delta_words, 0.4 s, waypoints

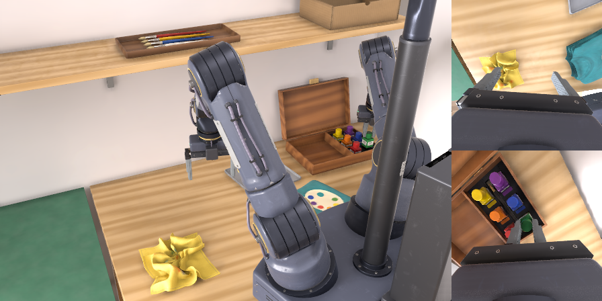R 531 870 1562, 3 97 24, 99 0 -12, 23. L -55 730 1098, -1 100 7, 99 0 12, 110. Base. Camera 962, -1 51 86, 100 2 0

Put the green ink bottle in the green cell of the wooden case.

R left 1 down 23 near 1 cw 1 close 4 L right 0 B500500500
